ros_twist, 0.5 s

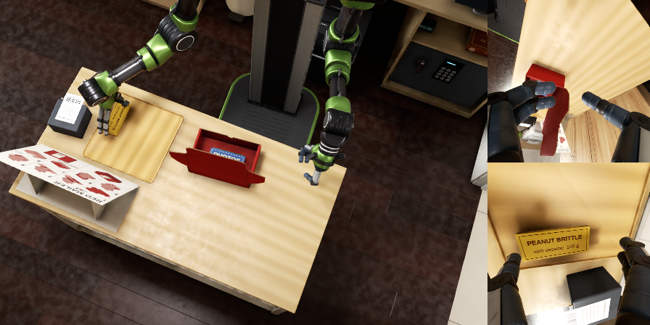R 439 -513 842, 20 1 -98, 98 2 20, 126, tips 0 -82 142, 12 81 143, -12 81 142. L 463 227 995, 16 -35 -92, 91 41 0, 35, tips 0 26 130, 12 -25 130, -12 -25 130. Base. Camera 1019 182 2548, -31 -9 -95, -32 95 1

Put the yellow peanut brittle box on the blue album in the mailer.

right_twist: {linear: {x: -0.003, y: 0.001, z: -0.004}, angular: {x: 0.00, y: 0.00, z: 0.00}}
right_gripper: {position: 0.126}
right_thumb: {thumb_x: 0.000, thumb_y: -0.006, thumb_z: -0.006}
right_index: {index_x: 0.000, index_y: 0.007, index_z: -0.005}
right_middle: {middle_x: 0.000, middle_y: 0.004, middle_z: -0.003}
left_twist: {linear: {x: 0.000, y: 0.000, z: 0.000}, angular: {x: 0.00, y: 0.00, z: 0.00}}
left_gripper: {position: 0.035}
left_thumb: {thumb_x: 0.000, thumb_y: 0.000, thumb_z: 0.000}
left_index: {index_x: 0.000, index_y: 0.000, index_z: 0.000}
left_middle: {middle_x: 0.000, middle_y: 0.000, middle_z: 0.000}
cmd_vel: {linear: {x: 0.000, y: 0.000}, angular: {z: 0.000}}
